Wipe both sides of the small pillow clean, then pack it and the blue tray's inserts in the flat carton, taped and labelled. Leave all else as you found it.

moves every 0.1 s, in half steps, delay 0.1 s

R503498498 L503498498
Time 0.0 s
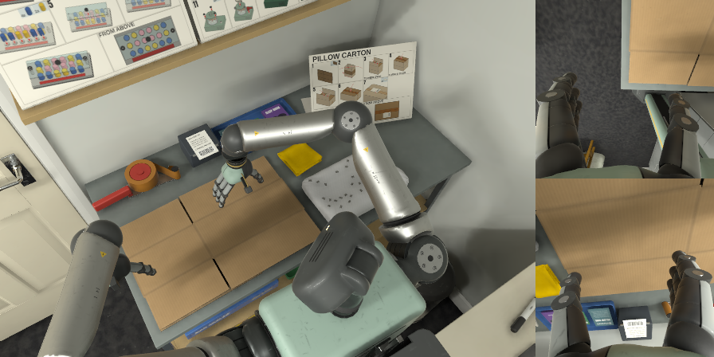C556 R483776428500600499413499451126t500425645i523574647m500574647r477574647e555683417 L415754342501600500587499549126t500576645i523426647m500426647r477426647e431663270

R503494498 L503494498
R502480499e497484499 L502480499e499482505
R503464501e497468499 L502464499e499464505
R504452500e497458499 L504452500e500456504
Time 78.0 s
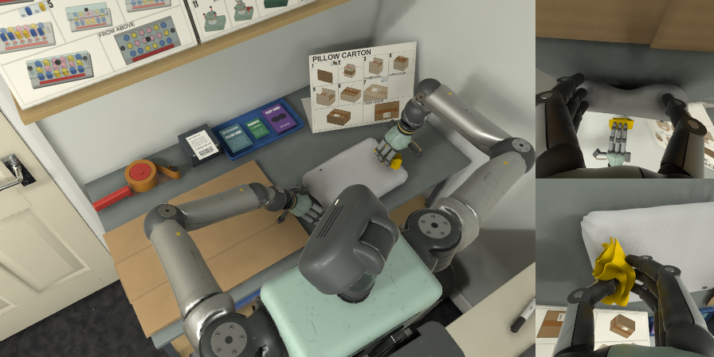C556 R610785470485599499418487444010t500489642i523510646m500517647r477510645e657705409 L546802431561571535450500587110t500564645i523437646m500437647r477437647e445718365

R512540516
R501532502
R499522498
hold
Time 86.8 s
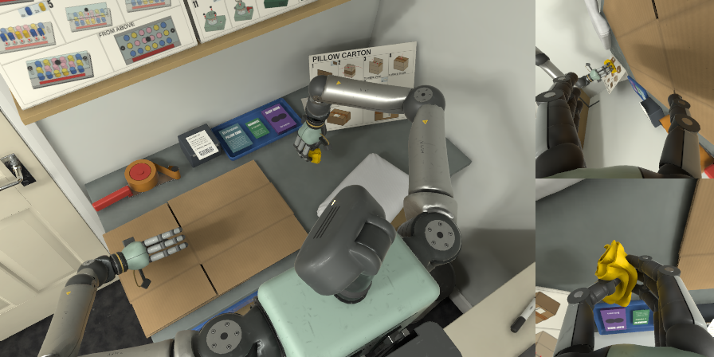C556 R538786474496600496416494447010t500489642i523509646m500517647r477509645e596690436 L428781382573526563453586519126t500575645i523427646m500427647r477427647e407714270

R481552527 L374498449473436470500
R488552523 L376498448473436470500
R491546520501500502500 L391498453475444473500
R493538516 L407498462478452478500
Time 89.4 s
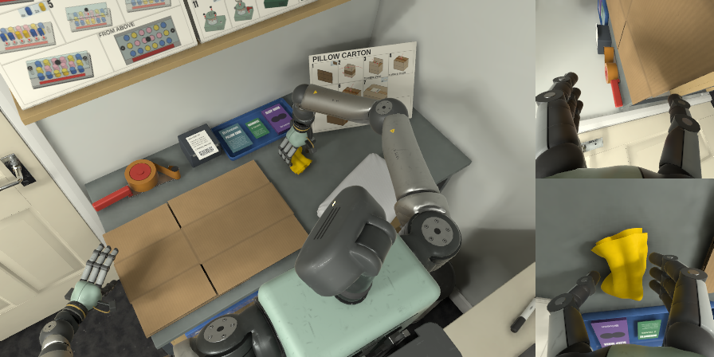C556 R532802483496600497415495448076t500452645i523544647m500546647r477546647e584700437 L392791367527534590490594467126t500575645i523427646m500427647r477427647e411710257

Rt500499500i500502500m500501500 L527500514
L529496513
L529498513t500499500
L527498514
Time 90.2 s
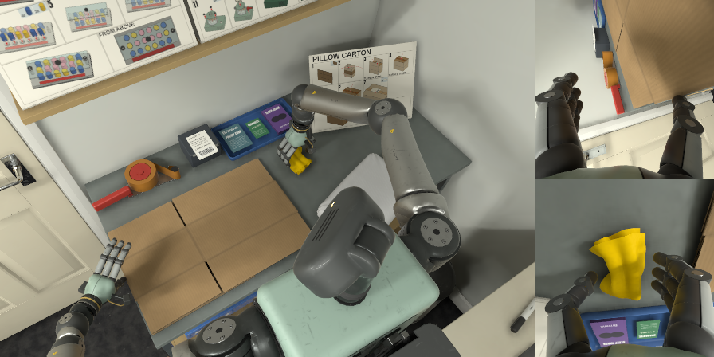C556 R532802483496600497415495448080t500450645i523548647m500548647r477548646e584700437 L399791372524537590485593466126t500581642i523427646m500427647r477427647e411710256

R504496500 L534504514t500488505
R504488500 L533504513t500486506
R504470500 Lt500485507
R504450500 Lt500483507
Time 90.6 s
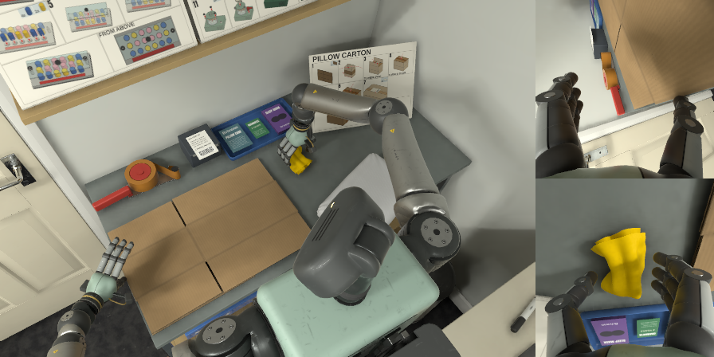C556 R532799483496600497415495448080t500450645i523548647m500548647r477548646e585698437 L399791372524539589483592465126t500582641i523427646m500427647r477427647e411709256

R504438495498502504500 Lt500482507
R503440489497504511500 Lt500480507
R503452477493510523500t500497500i500503500m500503500r500503500 Lt500479508
R504466463488516538500t500494500i500507500m500507500r500506500 Lt500479508
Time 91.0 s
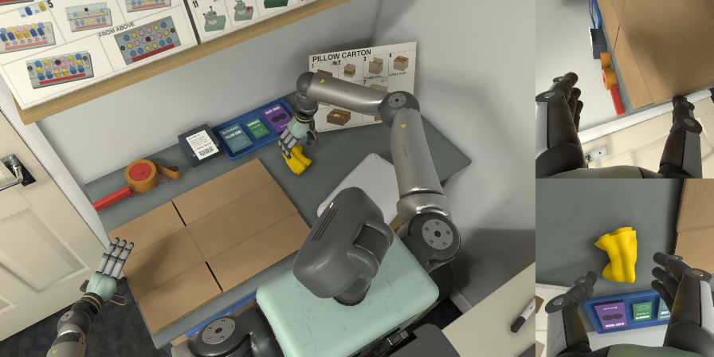C556 R531788481490599496414489450080t500450645i523548647m500548647r477548646e590693437 L399791372524539589483592464126t500581642i523427646m500427647r477427647e411709256

R503478450482522552500t500491500i500510500m500510500r500510500 Lt500478508
R502488436479526562500t500488500i500511500m500511500r500511500 Lt500477507
R501494432478530569500t500488500i500511500m500511500r500512500 Lt500476507
R499496433479530571500t500489500i500511499m500512499r500511500e640564438 Lt500475508
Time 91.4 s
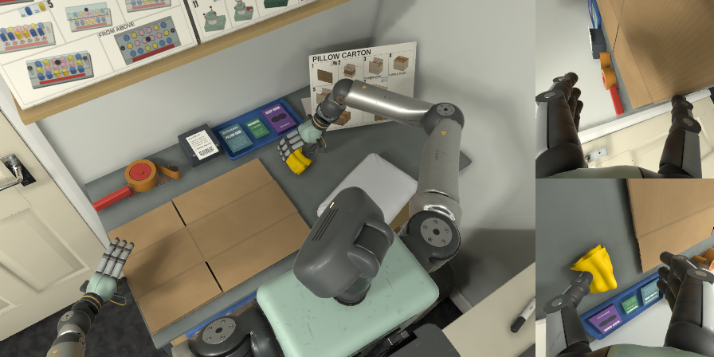C556 R530783469451586489419450469100t500440645i523559647m500559647r477559647e619700433 L399791372524539589482592464126t500580643i523427646m500427647r477427647e411709256

R500496437479528571500t500488499i500512499m500512499r500508500e617552430 Lt500475508
R500496442481528570500t500492500i500508500m500508500r500507500 Lt500474508
R505498453486524559500i500506500m500505500r500506500 Lt500473508
R506498471491516540500t500496500 Lt500473507
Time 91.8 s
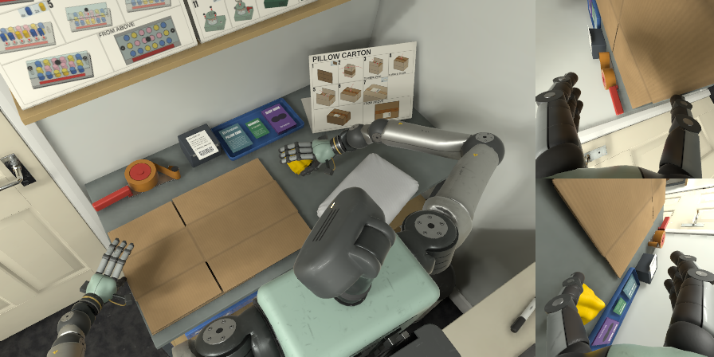C556 R528781456414552494449414494126t500429645i523572646m500572646r477570647e646712419 L399792372524540589483592464126t500578643i523427646m500427647r477427647e411709256

R506502483494510525500 Lt500472507
R505502492497504514500 Lt500471507
hold
Lt500472507
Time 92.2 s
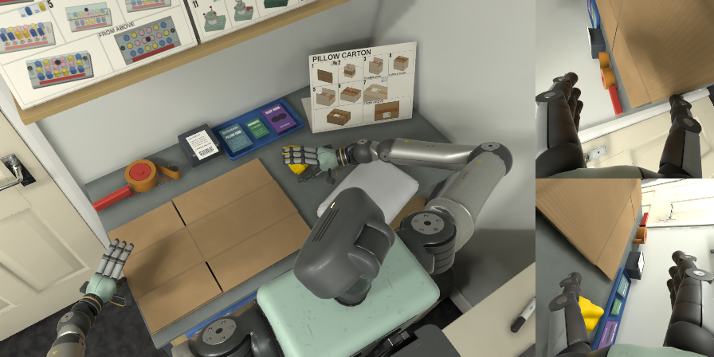C556 R528781452407538498462407499126t500425645i523573646m500573647r477573647e651715414 L399792371524540589483591463126t500577644i523427646m500427647r477427647e411709256

Lt500472507
Lt500471507
hold
R505502501
R505504501 Lt500470507
R505502501
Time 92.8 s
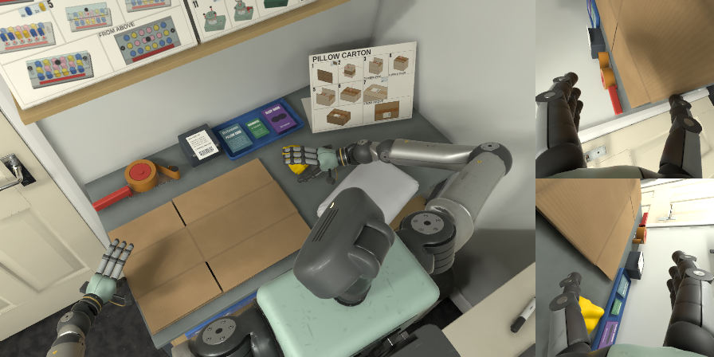C556 R529781453407537498463407499126t500425645i523573646m500573647r477573647e651716414 L399792371523540589483591463126t500576644i523427646m500427647r477427647e411709256

hold
hold
L529494518
L521494511t500469508
L509492504
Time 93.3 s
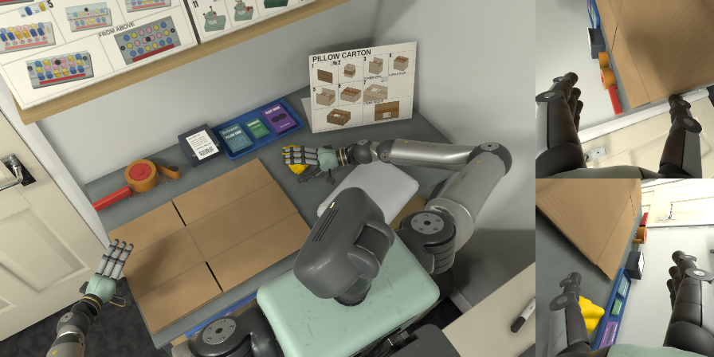C556 R529781453407537498463407499126t500425645i523573646m500573647r477573647e651716414 L399792371524540589483592463126t500575645i523427646m500427647r477427647e411709256

L500490500t500472507
L495486499
L490492494t500492502
L497494495t500516496
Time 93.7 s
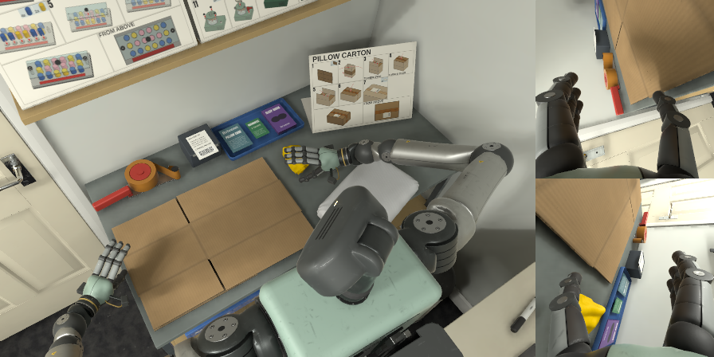C556 R530781453407537498463407500126t500425645i523573646m500573647r477573647e651716414 L398791371527536590488593466106t500551651i523427646m500427647r477427647e411710257

L509494504t500523494
L517496509t500520494
L523498512t500512496
L523500512
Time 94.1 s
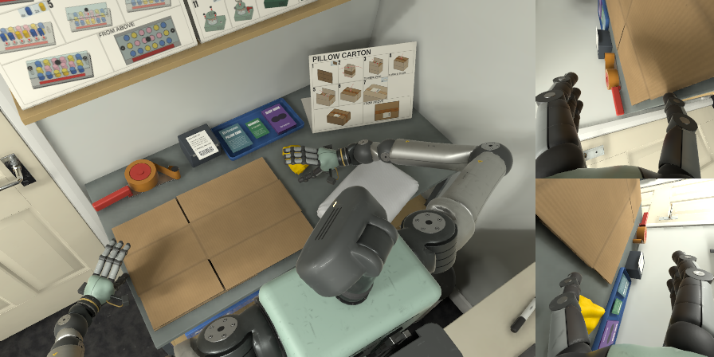C556 R529781453407537498463407500126t500425645i523573646m500573647r477573647e651716414 L399790372527534590490594467126t500570647i523427646m500427647r477427647e411710257

L521502511
L517502509t500502499
L512502504
L508502502
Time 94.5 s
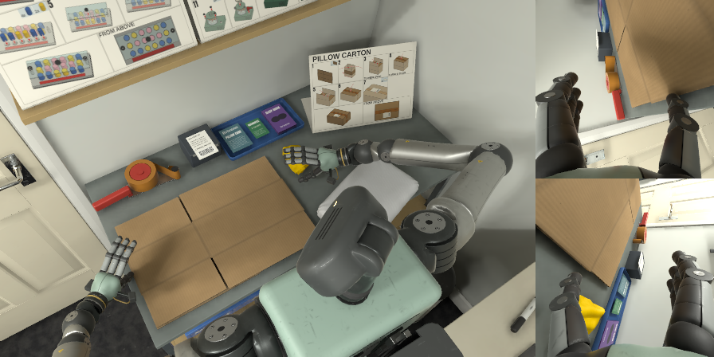C556 R529781453407537498463407500126t500425645i523573646m500573647r477573647e651716414 L403791374527534590490594467126t500573646i523427646m500427647r477427647e411711257

Lt500503499
hold
Lt500504498
R501502497 L502500499
R499518491500502500500 L495498499t500505498
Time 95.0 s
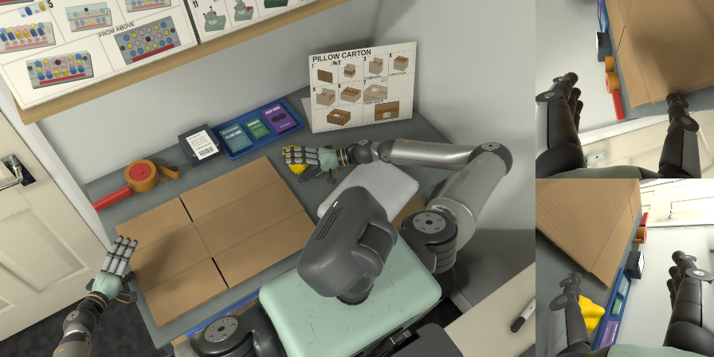C556 R529781453407537498463407500126t500425645i523573646m500573647r477573647e651716414 L403791374527535590489594467126t500573646i523427646m500427647r477427647e411711257

R496534486502504499500 L486494497
R492538486 L482500497500502500500t500505498
R490534487 L484506500500504500500t500501500
R489526490 L495508503t500498501
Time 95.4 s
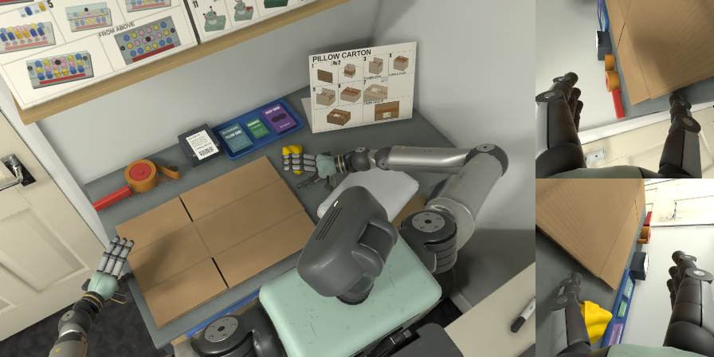C556 R528788451407538500462407499126t500425645i523573646m500573647r477573647e649718414 L400791374528534590489594467126t500576644i523427646m500427647r477427647e411711258

R488516491 L508508505
R484506489 L516506507
R483500487 L520504509t500502499
R483498487 L521502508
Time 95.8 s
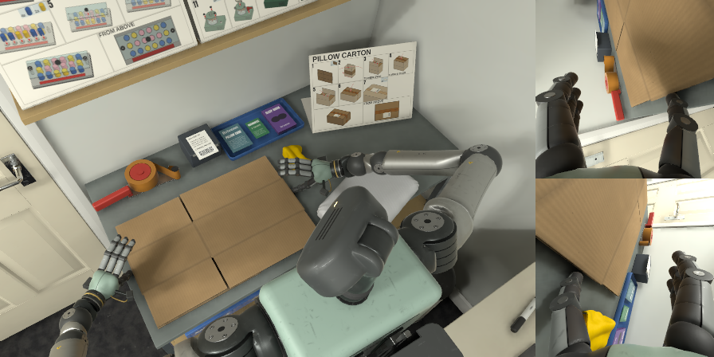C556 R524791449407538500462407499126t500426645i523573646m500573647r477573647e647721416 L401792375528535589489594467126t500572646i523427646m500427647r477427647e410713259

R484494489 L522502510t500504498
R481490488t500499500 L525502511t500504498
R479486485 L528504511
R480482482497498502500t500504502 L529506510
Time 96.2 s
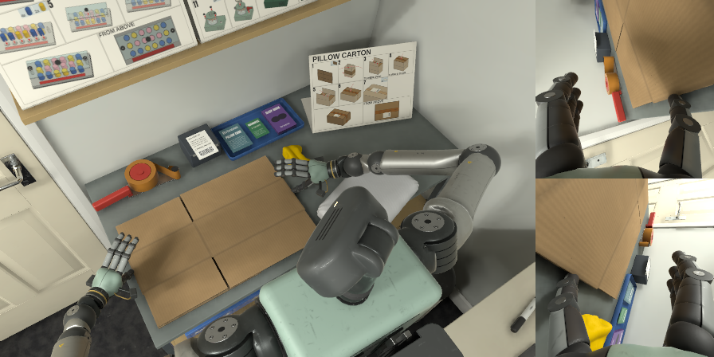C556 R522790448408539501461408498126t500420643i523573646m500573647r477573647e646721416 L403791377527536589486593466126t500576644i523427646m500427647r477427647e410712259

R480478482t500508503 L528508509
R479472485497498502500t500513506 L528510509
R478466487t500517507 Lt500499501
R479464489495500503500t500520509 L525510506t500498502
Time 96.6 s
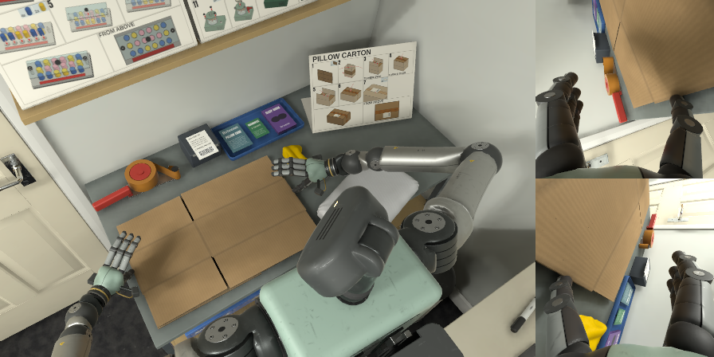C556 R520786446410543500457410498126t500413639i523573646m500573647r477573647e647719417 L404791377526538589484592466126t500578643i523427646m500427647r477427647e410712259

R481464488494500501500t500523510 L521510504t500497502
R481460488496498500500t500524510 L517512501t500496502
R481456488496498500500t500525510 L513510499
R479454489496500500500t500525509 L511510498506500487500t500497501
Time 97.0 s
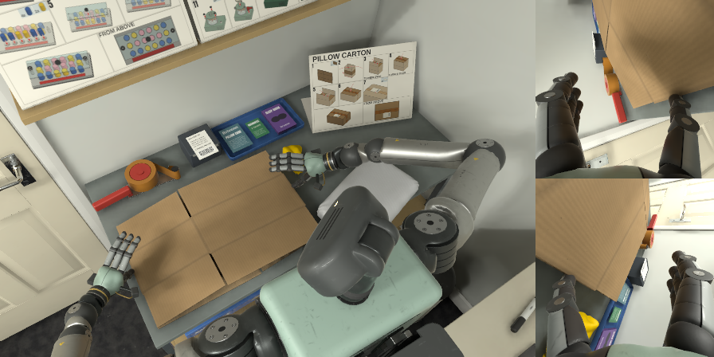C556 R519779446412547500453412498126t500419642i523573646m500573647r477573647e647716417 L404791377526538589484593466126t500576645i523427646m500427647r477427647e410712259

R480454486495500499500t500524508e493482509 L508508498t500497501
R480462486496500500500t500522507 L506506499507500489500
R481472488497498502500 L506506499
R487486489t500515504
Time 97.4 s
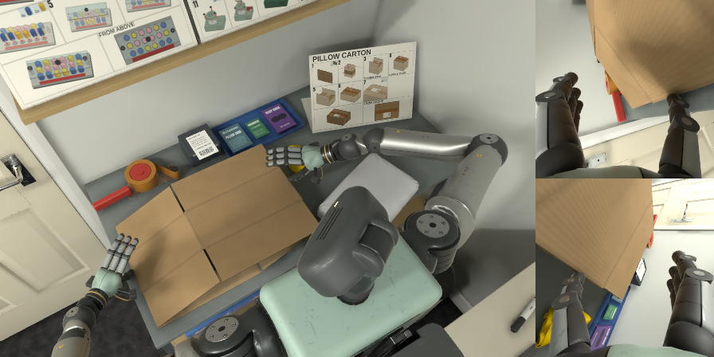C556 R517772445414552500448415498124t500431647i523573646m500573647r477573647e647712418 L403791376528535590487594468126t500573645i523427646m500427647r477427647e410712259

Rt500511503 Lt500500501
R490496492497500507500t500509502 Lt500501500
Rt500507502 L511504503
Rt500505501
R484488489497500502500t500503501 L510504501t500502499
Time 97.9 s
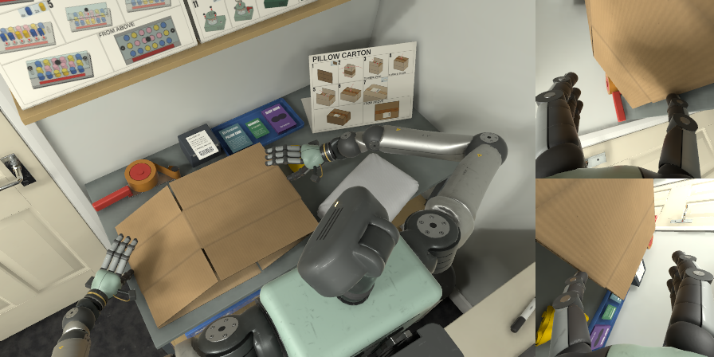C556 R517770445415552500448415498122t500433648i523573646m500573647r477573647e646711418 L402791376528534590487594468126t500573646i523427646m500427647r477427647e410713259

R477476486497500499500t500502501 L507504500
R471460482497498495500t500502501 L505504497506500494500
R465448477498498492500t500503501 L504504495508500493500t500502499
R457442475498500489500t500503501 L501504495509500492500
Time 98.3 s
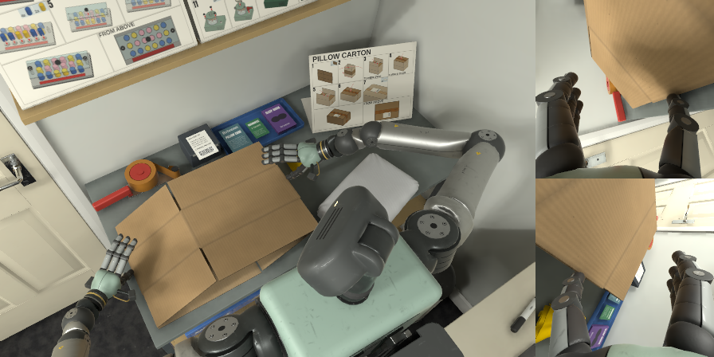C556 R514766444417556499444417498126t500429646i523573646m500573647r477573647e644710420 L402791375528533590488594469126t500574646i523427646m500427647r477427647e410713259

R454442474498500489500t500503501 L501504495510500494500t500503499
R452444470498498492500t500502501 L503504493510500494500
R451446469500498496500 L502502492510500494500t500504498
R454452469t500502501 L500502493513500495500
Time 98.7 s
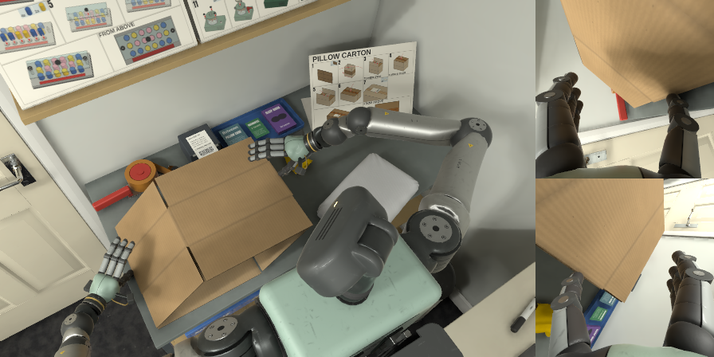C556 R505754439422563498437422498126t500427646i523573646m500573647r477573647e635705426 L401791374529527592491596475126t500573646i523427646m500427647r477427647e410715260

R454454467t500501500i500498500m500498500r500498500e458480520 L501500490516500492500
R455458464497500507500t500499500i500495500m500495500r500495500e465484516 L499496487521502492500t500505498
R458462465498498513500t500505502i500497501m500497501r500497501e476494510 L498494485523504491500t500500499i500502500m500502500r500501500
R462468464498498520500 L494492485522510489500t500494500i500506500m500505500r500504500
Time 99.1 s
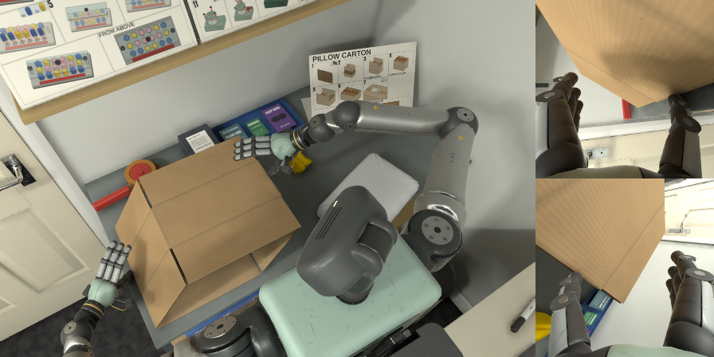C556 R494744431422562497438422497126t500424645i523570647m500569647r477570647e625700431 L400790372531513594495599488126t500576644i523427646m500427647r477427647e410721263

R464472463496498528500t500509503i500499501m500499501r500499501 L490492487521518488500t500489501i500509500m500508500r500508500
R468480466495500535500 L489492490518526487500t500487501i500510500m500510500r500510500
R475490470494500541500t500506502i500498501m500498501r500498501 L489490493517530485500t500498502i500505500m500510500r500510500
R485510479486502543500t500505501i500498501m500498501r500498501 L493490492512524488500t500501501i500505500m500504500r500503499
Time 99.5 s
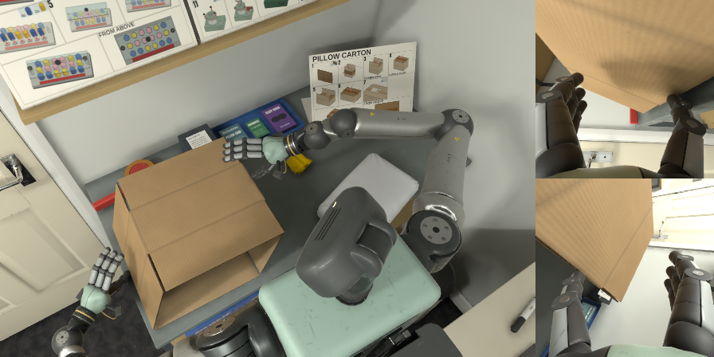C556 R486738424411545496455411498119t500431647i523569648m500569648r477569648e627707430 L397789369545498589503600501115t500570644i523438647m500437647r477437647e413738272

R493530488476504545500t500504501i500498501m500498501 L498494492508514493500i500504500m500503500r500503500
R501544495468504547500t500501500i500499500m500499500r500499500 L501488497505508497500t500492502i500502500m500501500r500499500e519540524
R508558502463506548500t500501500 L506488499t500481504i500505501m500505501r500505501
R509566504464506545500t500502500i500499500m500499500r500499500 L505488501t500471505i500510501m500510501r500510501
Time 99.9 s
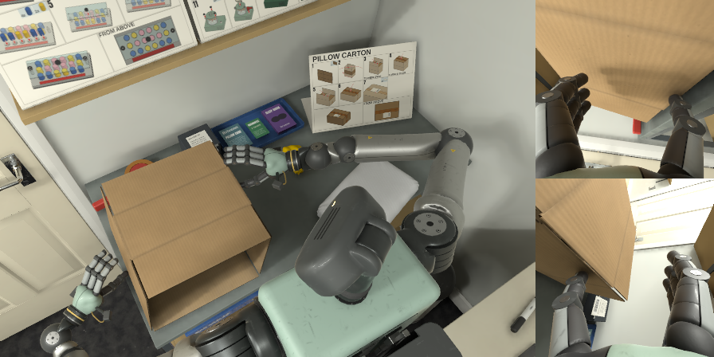C556 R484743422402519493481403514115t500435648i523567648m500567649r477567648e631720427 L396788367554493584507600504117t500575644i523441647m500441647r477440647e416746276

R507568503469504537500t500503500i500498500m500498500r500498500e482582478 L505490501t500467504i500513501m500513501r500513501
R503570501479502527500t500505500i500497500m500497500r500497500e476566484 L505492501t500475503i500509501m500510501r500509501
R502572499490502518500t500505500i500497500m500497500r500497500e475558485 Lt500513497i500492499m500493499r500493499
R501570497494502510500t500505500i500497500m500497500r500497500e476548487 Lt500513496i500490499r500491499
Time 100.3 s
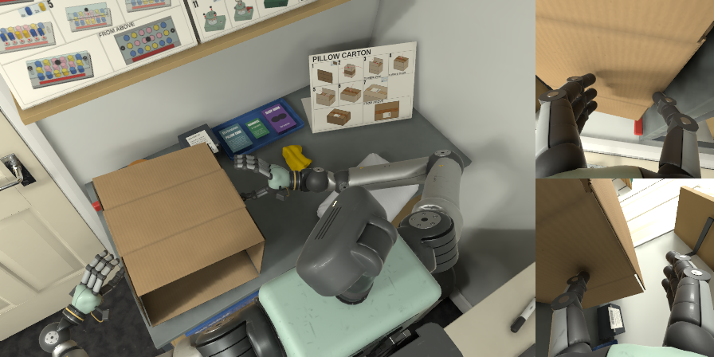C556 R485758423400492495506407536109t500438648i523565648m500565648r477565648e629737422 L396786367554492584507600504079t500549649i523452648m500452648r477451648e416745275

R501566497t500505500i500496500m500496500r500496500 Lt500515494r500492498
R497560495502500496500t500505500i500496500m500496500r500496500 L505496501t500505495r500497499
R493552492509500488500t500506500i500495500m500495500r500495500 L505496501
R488538491510500482500t500506500i500495500m500495500r500495500 L508496502t500499499
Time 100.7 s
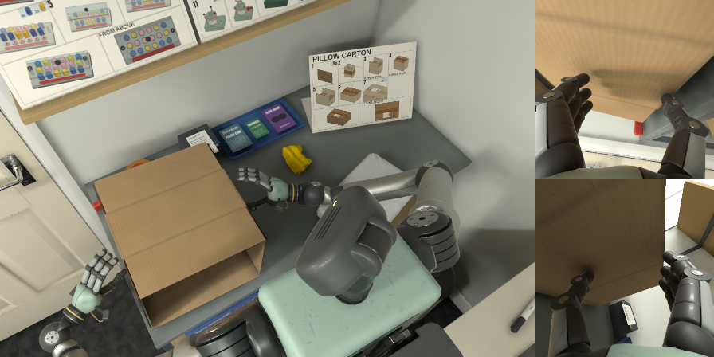C556 R485772423401489495508407537098t500445648i523561649m500560649r477560649e625745419 L396786368554492584507600505105t500565644i523443647m500443647r477443647e416745276

R486524492510502482500t500507499i500494500m500494500r500494500 L511498503t500496500
R488512491510500485500t500507499i500494500m500494500r500494500 L512496504t500495501
R492506491506500490500t500508499i500493500m500494500r500494500 L510494506t500493502
R496500493t500507498i500492499m500494499r500494499 L509494504t500493502
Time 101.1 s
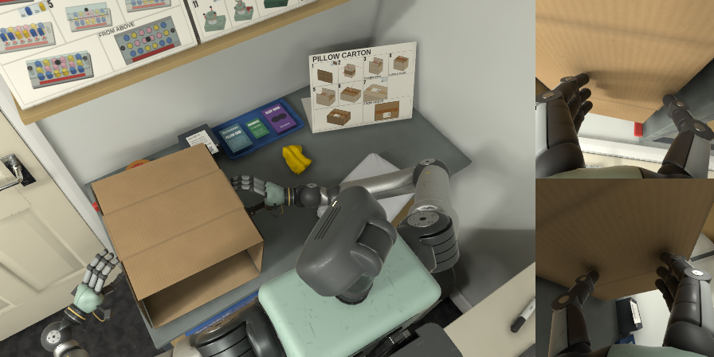C556 R482779422400502495497405530083t500453648i523557648m500554648r477554648e623743421 L397787368554492584507600504106t500565642i523442647m500442647r477442647e415744275

R497498495501500497500t500503499i500492500m500497499r500497499 L509498504t500493503
Rt500497499i500495500m500501499r500501499 Li500503501
Rt500492499i500498500m500505499r500505499 Lt500494502i500505501
Rt500489499i500500501m500506499r500506499 Lt500494502
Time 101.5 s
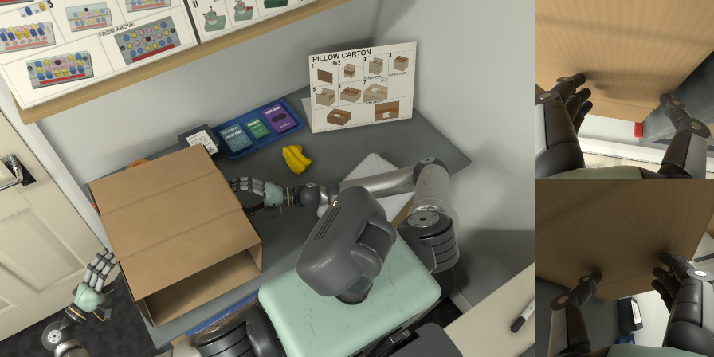C556 R482779421400504496495404529075t500457646i523555647m500549648r477549648e623743421 L397786368554492584508600505102t500562644i523438646m500442647r477442647e416744275

R497498495t500489499i500501500m500505499 Li500507501
R496498493t500490499m500504500r500504500 L509496504t500494502
Ri500501500 Li500509502
Rt500493500m500502500 L509498504t500494501i500510502
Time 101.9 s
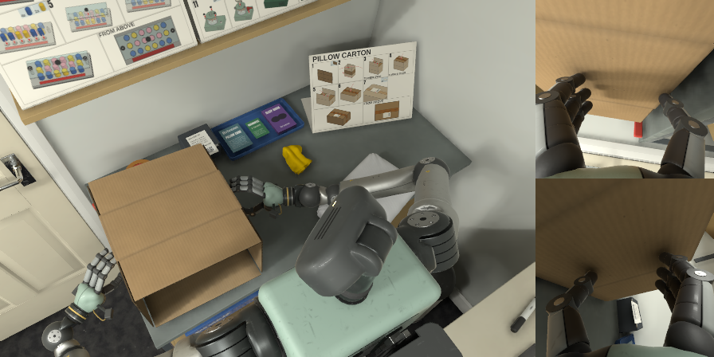C556 R482779421400504496495404529089t500449645i523556647m500556647r477556647e623743421 L397786368554492584508600504101t500560645i523437646m500442647r477442647e415743275

Rt500493500i500502500r500501500 Li500511502
Rm500501500 Li500512502
Lt500494501i500513502
R496486493 L510486506i500514502
R496470493 L510470506i500515502
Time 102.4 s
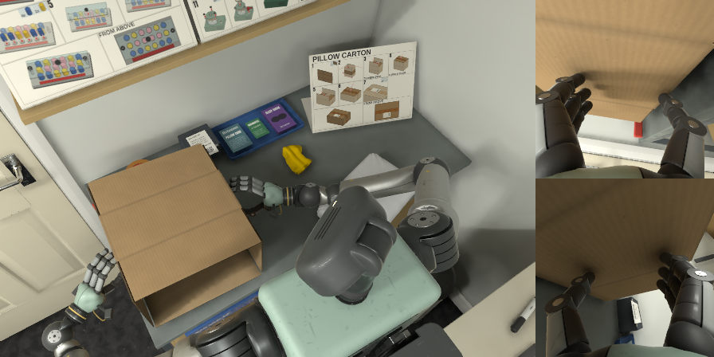C556 R482779421400505496494404528093t500446646i523556647m500557647r477557647e623743421 L397786368554492584509600504100t500560645i523437646m500442647r477442647e415744275

R497442495497498499500 L510446506497500499500
R497420495491498496500e509458518 L512422504493500497500t500493501i500516503
R501408497480500491500t500498500 L514410503481500492500i500517503
R503410501469500483500 L520412502470498485500
